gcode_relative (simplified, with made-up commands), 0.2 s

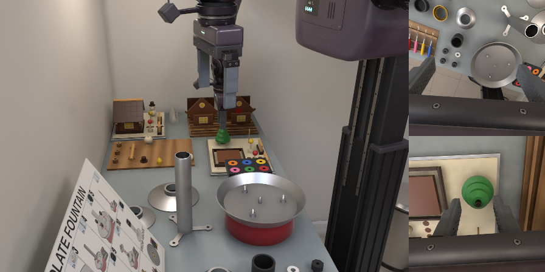R 220 -377 96, 1 0 -100, -27 -96 0, 43. L 473 169 427, 0 0 -100, 0 -100 0, 110. Base. Camera 741 804 665, -32 -84 -43, -93 36 0

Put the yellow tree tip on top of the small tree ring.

T1 G91 G1 X33.0 Y6.3 Z10.3 A0.0 B0.0 C0.0 S33.7
